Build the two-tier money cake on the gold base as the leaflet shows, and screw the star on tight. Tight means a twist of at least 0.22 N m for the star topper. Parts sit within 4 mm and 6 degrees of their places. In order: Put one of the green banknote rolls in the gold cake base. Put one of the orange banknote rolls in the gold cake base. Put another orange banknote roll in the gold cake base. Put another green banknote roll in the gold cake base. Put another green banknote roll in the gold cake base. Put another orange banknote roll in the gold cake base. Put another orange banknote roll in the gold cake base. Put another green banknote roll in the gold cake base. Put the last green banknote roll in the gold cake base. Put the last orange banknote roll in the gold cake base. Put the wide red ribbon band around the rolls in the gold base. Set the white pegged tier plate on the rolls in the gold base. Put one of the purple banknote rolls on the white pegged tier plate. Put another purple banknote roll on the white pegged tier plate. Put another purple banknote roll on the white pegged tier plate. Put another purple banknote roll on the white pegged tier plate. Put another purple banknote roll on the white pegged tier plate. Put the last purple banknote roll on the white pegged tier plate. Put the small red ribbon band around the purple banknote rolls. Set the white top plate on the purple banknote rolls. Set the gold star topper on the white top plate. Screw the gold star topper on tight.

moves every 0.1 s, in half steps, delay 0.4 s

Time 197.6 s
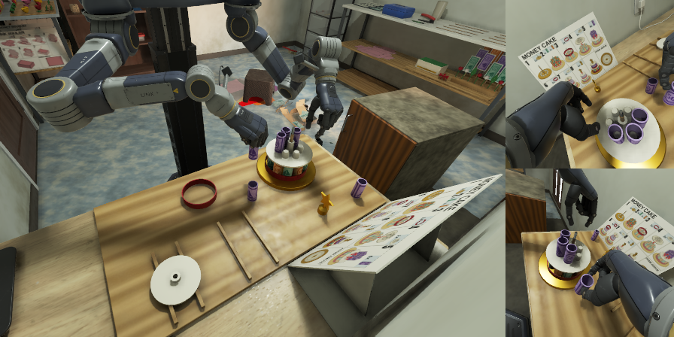C544 R505607391509597524597496477013t515527624i515566626m507544564r490541558l478541552e398569367 L551606403477596488465503593023t515480624i515426625m506456574r490460566l479461559e543608491

R545474534500494500500r500501499 L580536441
R528484524 L573534446
R510492511 L554526458
R501496503499500497500 L536518472
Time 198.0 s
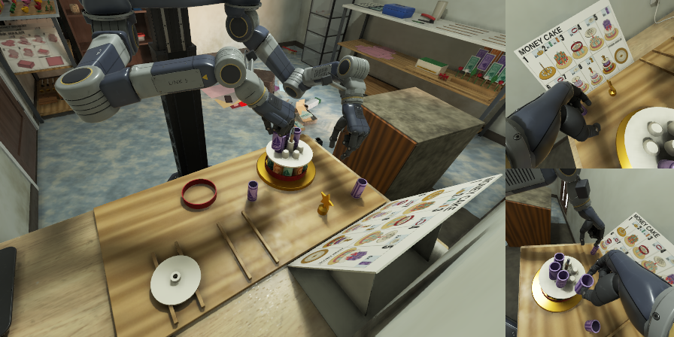C544 R521597392507597525599496485013t515528624i516565625m507545563r490542557l478542551e415562368 L569614390476596488465503594026t515482624i515424625m506456574r490460566l479461559e547603484

L517508487
hold
hold
hold
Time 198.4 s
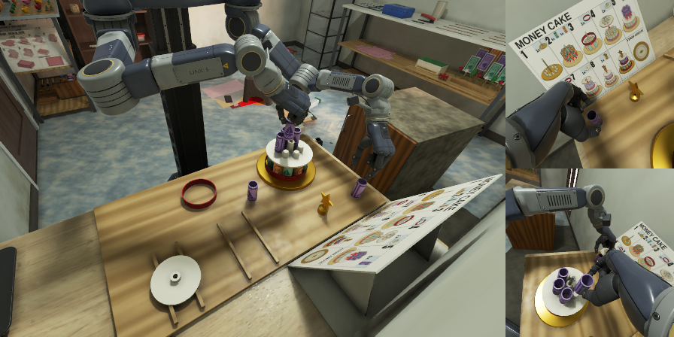C544 R529593397506597525599497488013t515528624i515565625m507545563r490543556l478542551e424560370 L585622378476596488465503593028t515483624i515423625m506456574r490460566l479461559e550594473

hold
R496506500 L497504501i500501500
R496516500 L497510501t500499500
R496532502 L499518502t501495500i501505500r500500499
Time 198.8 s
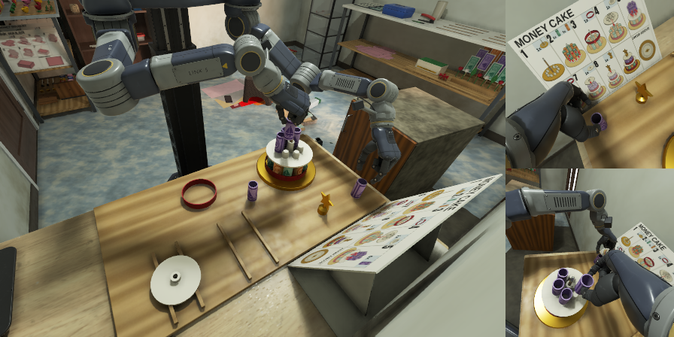C544 R529593397507597525599496488013t515528624i515565625m507545563r490543556l478542551e424560370 L588623376477596487464504593028t515483624i515423625m506456574r490460566l479461559e550593471

R496544502 L499524502t500497500i500503500r500501500
R497550501 L497528501t500497500i500504499r500500499
R496552500e501522503 L497528501t500493499i500508498m500500498r500500498l500499498
R496544500 L497520501t500499500i500501500m500500501r500499500l500499500
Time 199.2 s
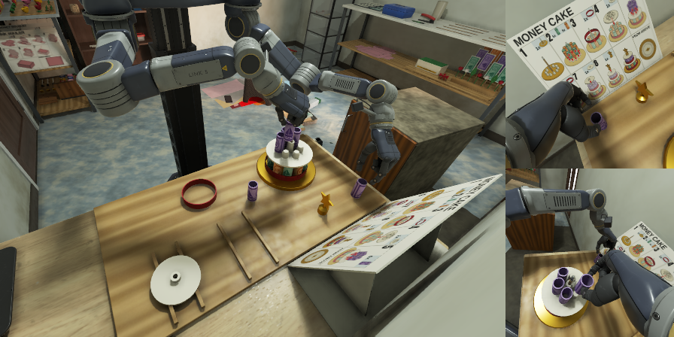C544 R529594397507597525599496488013t515528624i515565625m507545563r490543556l478542551e423561370 L588624376477596487464504593028t515483624i515423625m506456574r490460566l479461559e550593471

R497534501500500500500t500508498i501492498 L497512501t500496500i500504500m500500499r500500499l500500499
R497522501t500503500i500497500 L497504501t500498501i499501501m500500501r500500501l500500501
R497514501t500499500i500501500 L497502501i499503501
Rt500498500i500502500 Lt500497500i500503500r500500501l500500501
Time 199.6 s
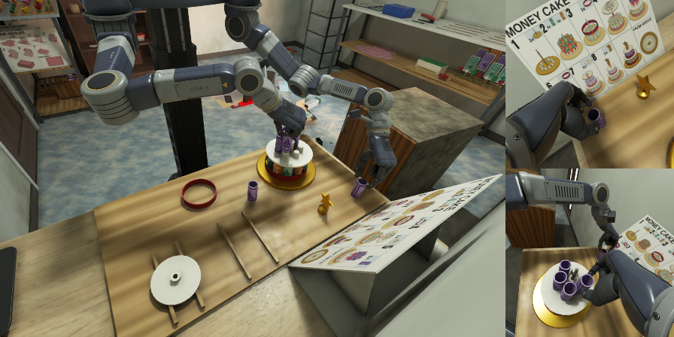C544 R529605397507596525599496488013t515528624i515565625m507545563r490543556l478542551e423566370 L588630376477596487464504593021t515478624i515429625m506456574r490460565l479461559e549595471

Rt500497500i500503500 L496498502t500495500i500505500
Rt500496500i500504500 Li501506500
L497496501t500497499i500504499
Rm500499505r500498504l501498502 L497486501t500492498i501509497m500500498r500500498l501500498
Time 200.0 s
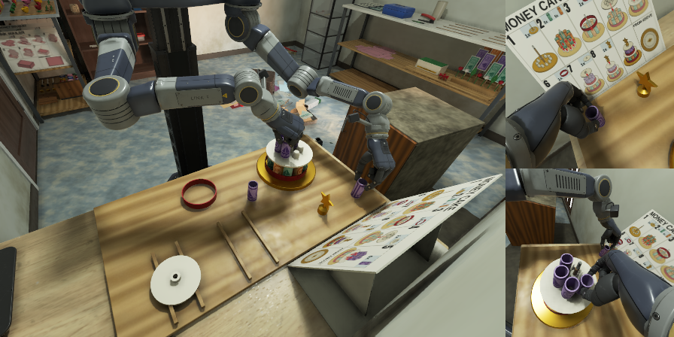C544 R529611397507596525599496488015t515527624i515566625m507545563r490543556l478542551e422569371 L588632376477596487464504593016t515475624i515431625m506457573r490460565l479461559e548596471

Ri500501500m500498507r500499503l501497503 L496474502t501487496i502513496m500500497r500500497e510488504
R497490498i500501500m500498507r500498507l501498506 L486456508t501486496i502513496m500500497l501500497
R494482491500498500500t500498500i500502500m500500506r500500504l500499505 L471442513500504500500t502485496i502513496m500500497r500500497
R485486470500492500500m500500502r500500504 L448440520500510500500m500500497r500500497l500500498
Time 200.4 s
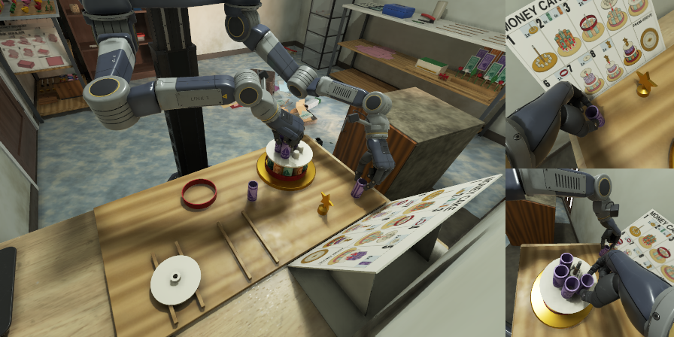C544 R529611397507596525599496488021t514523624i515570625m507545563r490543556l478542551e422570371 L588632376477596487464504593013t515473625i515433626m506457574r490460566l478461559e548596471

R477494446500486500500t500497500i500502500m500500502r500500502l500500502 L431442528500514500500m500500497l500500498
R469510425500482500500i500502500m500500502r500500502l500500502 L419446533500516500500m500500497r500500497l500500498
R464524413500480500500t501497500i500503500e483522501 L415446535502518501500
R454534418500478500500m500500502r500500501e483522501 L413446536502518501500m500500497r500499497l500499498
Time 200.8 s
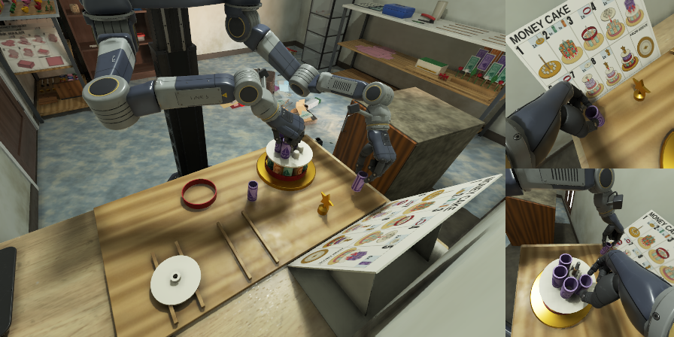C544 R528610396507597525599496489021t514522624i515572625m507543571r490541562l479539557e422569371 L585624378477596487465504594011t515472624i516435625m506457570r490460563l479461556e550595473

R443536432500478500500i500502500r500499501e476524502 L413446536502518501500
R431536456500480500500t500499500e464528501 L412448537502518501500
R425536477498484499500t500499500e451528500 L414446537499518502500m500499498r500499498l500499498
R436528494498488499500t500499500 L418448534501518503500
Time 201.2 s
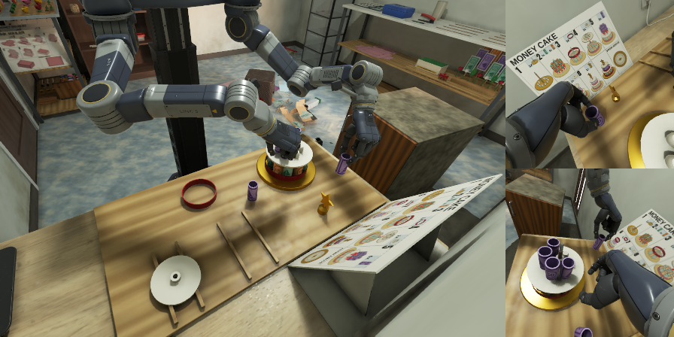C544 R524611383504597526600496499025t514519624i515574625m507543573r490541565l478539559e418573370 L571614383477597489474505597011t515472624i516435625m506456567r490460560l479461554e549599479

R456518499500492500500 L423454530502516501500e507490497
R480508502 L442466523502512501500m500499499r499498499
L465478516502508501500
L483488508
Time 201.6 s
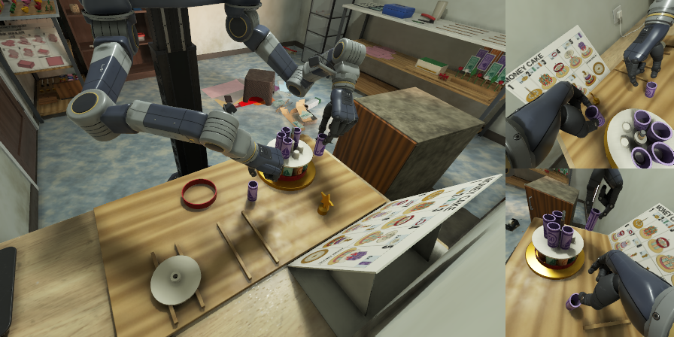C544 R511619370500596526599496514028t515517624i515577625m507543574r490540566l478539559e409578370 L553602391476597493487504599011t515472624i516435625m506456565r490459558l479460553e549600481

L493494503
R497498501
hold
hold
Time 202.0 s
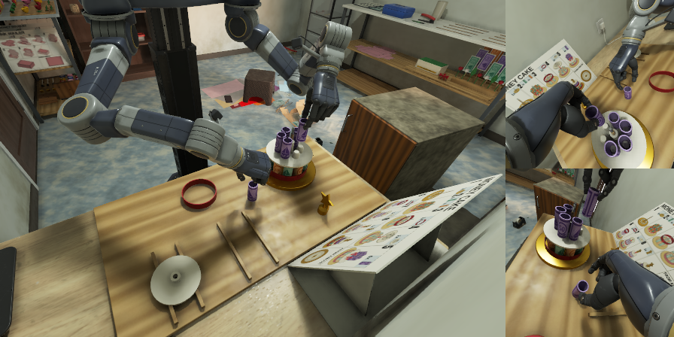C544 R503622369499597526598496519029t515517624i515577625m507543574r490540566l478539559e405581371 L538593397475597496497504600012t515472624i515435625m506455563r490457556l478459551e550598481

hold
hold
hold
R501498503
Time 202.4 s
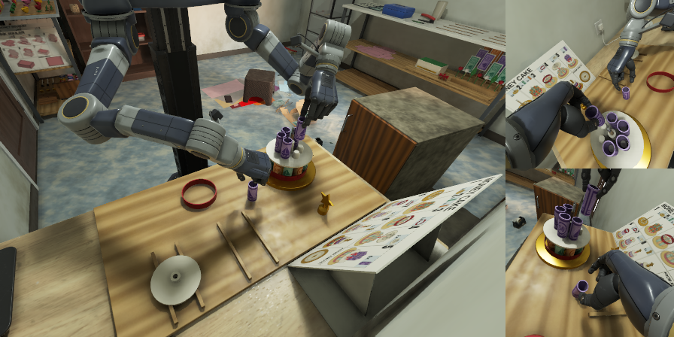C544 R503622369499597526598496519029t515517624i515577625m507543574r490540566l478539559e405581371 L538593397474597496498503600012t515472624i515435625m506455563r490457556l478459551e550598480

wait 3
L499506502
L499516502
L499532502
L499544502
R499504502 L496550502
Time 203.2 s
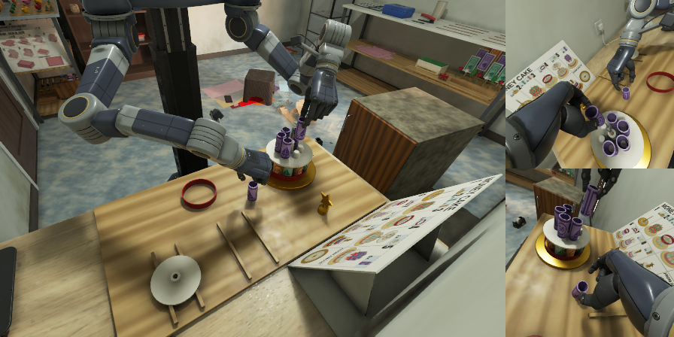C544 R503622369499597526598496519029t515517624i515577625m507543574r490540566l478539559e405580371 L538593397474597496498503600012t515472624i515435625m506455563r490457556l478459551e550598480

R499510502t500501500i500499500 L498552503498500499500
R499520502t500505500i500495500m500500499 L499544502
R499526502t500503500i500497500m499500500 L500534500t501489498i501509498
R499530502t500504500i500497500 L498524499t500496499i500503499
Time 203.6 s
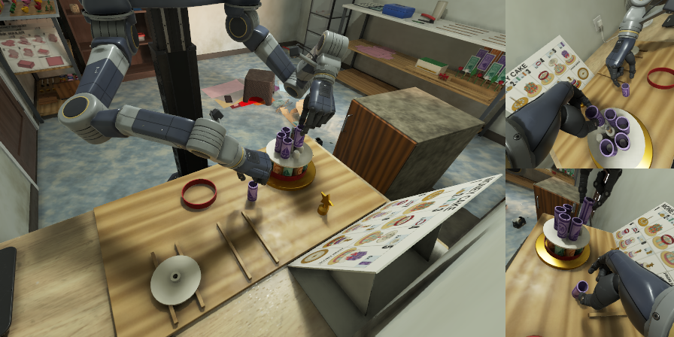C544 R503622369499597526598496519029t515517624i515577625m507543574r490540566l478539559e405580371 L538601397474597496498503600012t515472624i515435625m506455563r490457556l478459551e547602482

R500528500t500508499i501492499m500500498r500500498l501501498 L499514502t500501500i500499500
R499520502t500502500i500497500m500501500r500500501l501500500 Lt500502500i500498500
R498512503t500506499i500493499m500500499r500500499l501500499 Lt500503500i500497500
R497506501t500502500i500497500m500500502r500500501l500500501 Lt500504500i500497500
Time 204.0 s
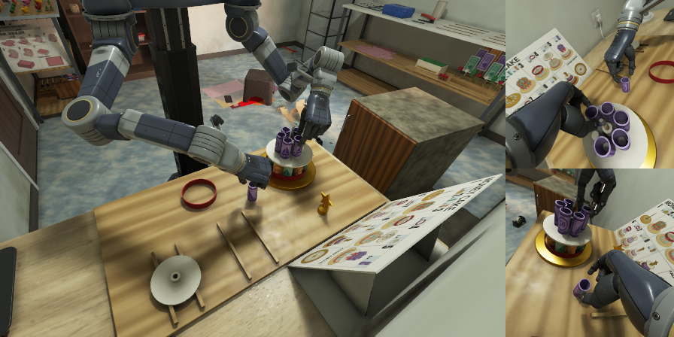C544 R504627370499597526598496519024t515520624i515574625m506543574r490540566l478539559e405583372 L538610397474597496498504600012t515472624i515435625m506455563r490457556l478459551e542608486

R498502499t500503500i500496500 L497498501
R499500502t500500501i500499500m500500501 Lt500503500i500498500m500501504r500502504l500500502
Rt500505499i500495499m500500498r500500499l500500499 L497496501i500498500m500502507l500501503
Rt501511497i501490497m500500497r500500497l500500497 L499486502m500502507r500502507l501502506
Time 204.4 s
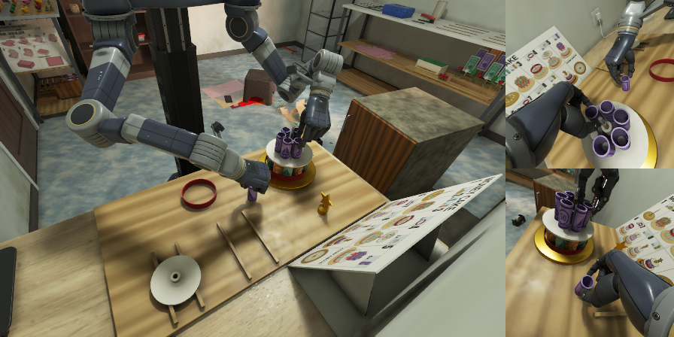C544 R504631370499597526598496519016t515525624i515568625m506543573r490540565l479539559e406585373 L538611397475597495498504600017t515475624i515432625m506455563r490457556l478459551e541609486

Rt501513497i502489497m500500497l501500497 L499472502m500501507r500500504e518482494
R499488502t501513497i502487497m500500497r500500497 L496450502m500500505r500500504l500500503
R499474502m500500497r500500497l501501498e502482492 L495436504500498500500t500501500i500499500m500500502l500500502
R505454508m500500497l501501498 L481444507500492500500m500499502r500500502
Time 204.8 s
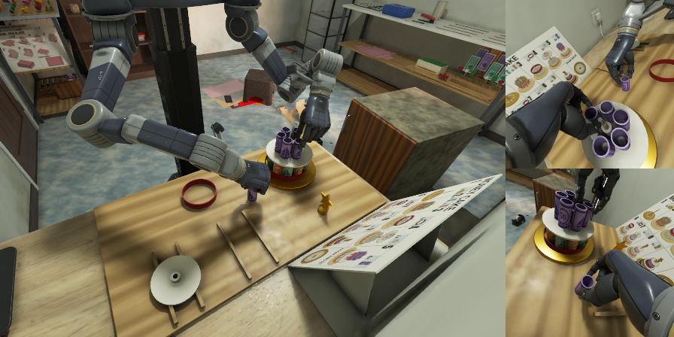C544 R504632369499597526598496519014t515526624i515566625m506543573r490540565l479539559e406585373 L538611397475597496498504600020t515478624i515429625m506456568r490459559l478459553e541609486

R512438514500498500500m500500497r500500497l500500498 L463466515500486500500t500502500i500498500r500500502l501500502
R526426527m500500497l500500498 L439500526500478500500
R538422537500498500500m500500497r500501497l500500498e537456490 L421530534500468500500t500503500i500498500r500501501
R546422544500498500500e545452492 L412544537500464500500l500500501
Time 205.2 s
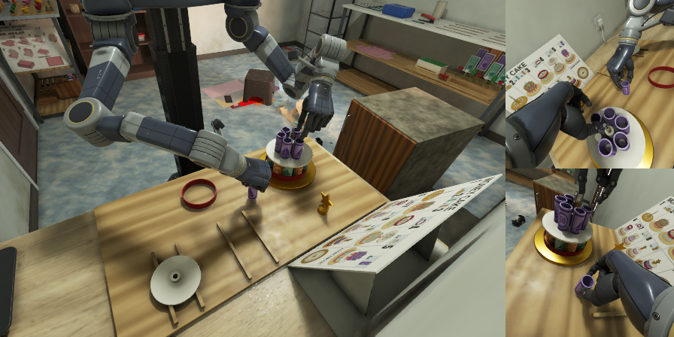C544 R504628370499597526598496519012t515528624i516565625m506543569r490540561l479540555e406584372 L537600397475597495496504600021t515479624i515428625m506457573r490459564l478461558e546604484

R547420545500498500500m500501498r500501498l500501498e550456498 L409548538500464500500t500503500i500498500
R549420546500496500500e555456503 L410546536500464500500i500498500
R549422546e555452506 L416542533500466500500i500498500
R549422546501498498500m500501498r499501499l500501499e553452509 L438532525500474500500
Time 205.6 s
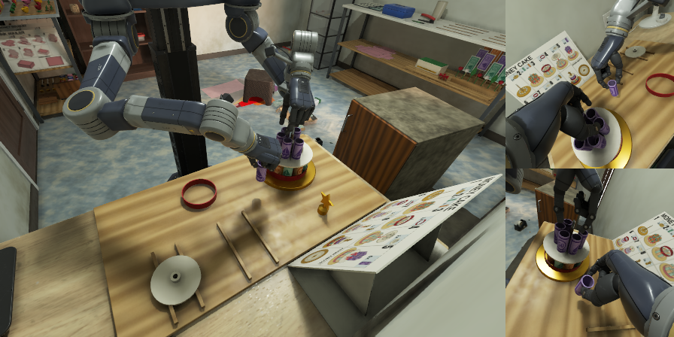C544 R509614375498597526598496520012t515528624i516565625m506543566r490540559l479540553e410576370 L526601402476597491480504598024t515480624i515426625m506456574r490459566l479460559e542609485

R549424546501498498500 L459520517500484500500
R554438549500498500500 L480508509
R558456554500496500500 L495502504
R560482555
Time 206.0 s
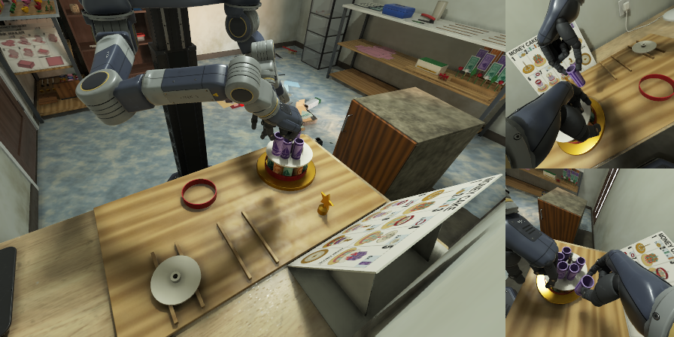C544 R521595386498597526597496523012t515528624i516565625m506544564r490541557l478541551e421566370 L505611410479596484453505588028t515483624i515423625m506456574r490460566l478461560e528620489

R555506552498498499500e554494531
R540526538498498499500e539504524
R521538522e522514514
R508536510
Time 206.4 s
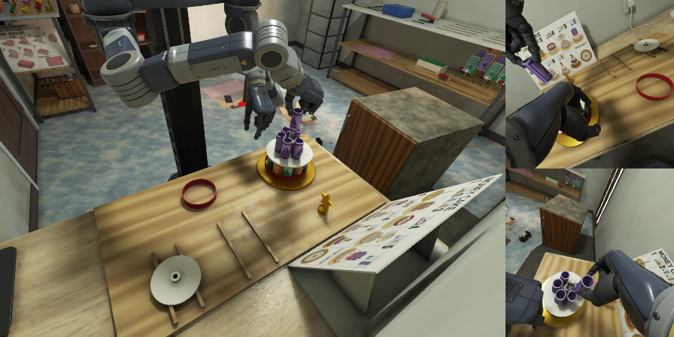C544 R534583397497596526597496525013t515528624i516565625m506545562r490542556l478542551e435557375 L501613411480596483449505586028t515483624i515423625m506456574r490460566l478461560e523623490

R500526504
R496512502
L497500501500498500500
hold
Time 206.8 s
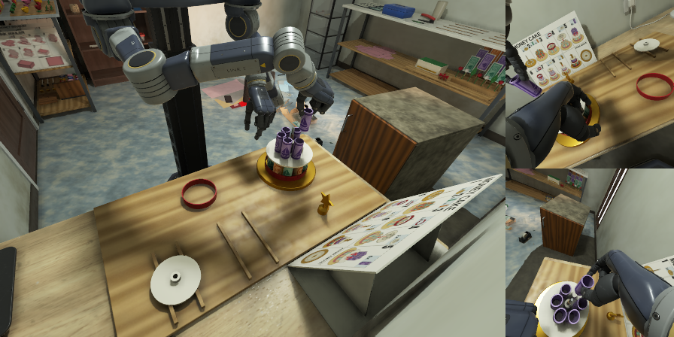C544 R542590404496597526596497526013t515528624i516565625m506545562r490542556l478542551e443558380 L502613411480596483449504586028t515483624i515423625m506456574r490460566l478461560e523623490

L497498501500500500500
Rt502513497r500501500
hold
hold
